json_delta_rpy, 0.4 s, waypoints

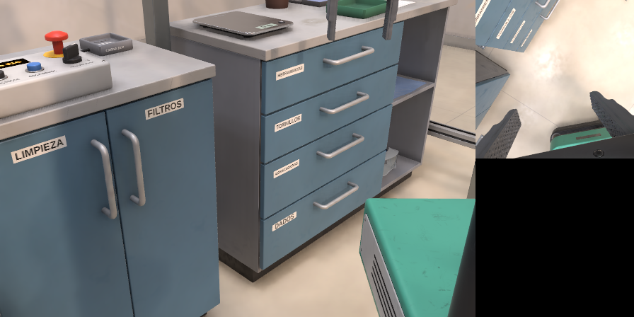R 651 108 768, 4 0 -100, 3 -100 0, 95. Camera -313 316 995, 89 2 -46, 2 -100 -1

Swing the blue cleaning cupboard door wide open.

{"arm": {"position": {"x": -65.3, "y": 76.7, "z": -17.3}, "rotation": {"roll": 0.2, "pitch": -11.7, "yaw": 10.5}, "grip": 0.65}}
